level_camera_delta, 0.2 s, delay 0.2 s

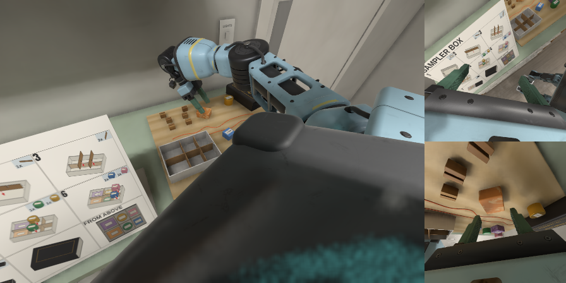R -34 412 561, 54 83 -16, 27 1 96, 64. L -284 143 -26, -2 80 61, 90 28 -34, 110. Base. Head -49 49. Camera 1376, 0 76 66, 100 0 0

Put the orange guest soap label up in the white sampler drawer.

R500520501500500499500 L500500500 B500500500
